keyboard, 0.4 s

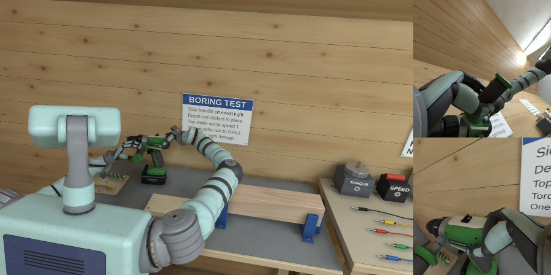R -180 559 1083, -83 55 0, 0 -1 100, 53, tips 14 8 105, 18 74 105, 4 73 106. L -260 556 976, 99 11 2, -11 99 0, 29, tips 13 -19 105, 18 -60 106, 4 -60 106. Base. Camera 776, 2 43 90, 100 -5 0

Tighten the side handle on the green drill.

R> x15 L> d3 r2 s1 e1 j23 x18 thumb 3 -32 -13 index -1 23 -8 middle 0 12 -4
